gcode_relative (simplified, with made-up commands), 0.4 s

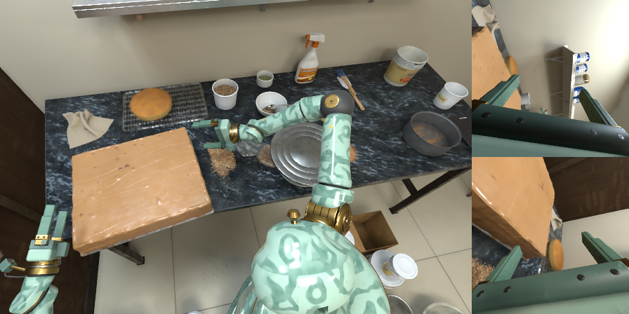R 602 -317 1036, 85 45 -27, 27 7 96, 110. L 715 167 1125, 55 -81 20, -39 -4 92, 110. Camera 189 89 1779, 29 -46 -84, -83 -56 2

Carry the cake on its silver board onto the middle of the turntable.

T2 G91 G1 X-34.1 Y49.8 Z-61.9 A0.1 B14.0 C-10.8 S110.0
